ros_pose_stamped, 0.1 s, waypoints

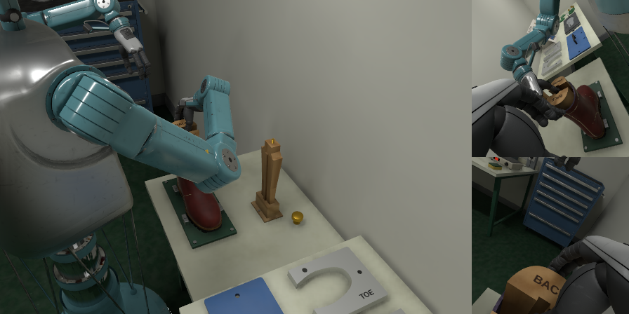R 433 14 251, -26 16 -95, 43 90 4, 56, tips 16 11 124, 21 81 125, 5 83 125. L 427 208 382, 1 -10 -99, 2 99 -10, 55, tips 15 -12 125, 21 -81 125, 4 -82 125. Base. Camera -214 -765 924, 60 51 -62, 66 -75 1
right_pose: {position: {x: 0.4333, y: 0.0144, z: 0.2508}, orientation: {x: -0.214, y: -0.965, z: -0.052, w: 0.144}}
right_gripper: {position: 0.0556}
right_thumb: {thumb_x: 0.0156, thumb_y: 0.0114, thumb_z: 0.1243}
right_index: {index_x: 0.0213, index_y: 0.0813, index_z: 0.1252}
right_middle: {middle_x: 0.0045, middle_y: 0.0827, middle_z: 0.1252}
left_pose: {position: {x: 0.4265, y: 0.2082, z: 0.3815}, orientation: {x: 0.009, y: 0.999, z: -0.050, w: 0.004}}
left_gripper: {position: 0.0546}
left_thumb: {thumb_x: 0.0148, thumb_y: -0.0120, thumb_z: 0.1245}
left_index: {index_x: 0.0211, index_y: -0.0815, index_z: 0.1252}
left_middle: {middle_x: 0.0043, middle_y: -0.0817, middle_z: 0.1250}
base: {forward: 0.0000, left: 0.0000, turn_left: 0.000}

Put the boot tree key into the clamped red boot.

right_pose: {position: {x: 0.4334, y: 0.0143, z: 0.3105}, orientation: {x: -0.214, y: -0.965, z: -0.052, w: 0.144}}
right_gripper: {position: 0.0554}
right_thumb: {thumb_x: 0.0155, thumb_y: 0.0117, thumb_z: 0.1244}
right_index: {index_x: 0.0213, index_y: 0.0815, index_z: 0.1252}
right_middle: {middle_x: 0.0045, middle_y: 0.0830, middle_z: 0.1254}
left_pose: {position: {x: 0.4267, y: 0.2084, z: 0.3811}, orientation: {x: 0.009, y: 0.999, z: -0.050, w: 0.004}}
left_gripper: {position: 0.0544}
left_thumb: {thumb_x: 0.0148, thumb_y: -0.0121, thumb_z: 0.1245}
left_index: {index_x: 0.0211, index_y: -0.0810, index_z: 0.1252}
left_middle: {middle_x: 0.0044, middle_y: -0.0818, middle_z: 0.1250}
base: {forward: -0.0002, left: -0.0001, turn_left: 0.000}
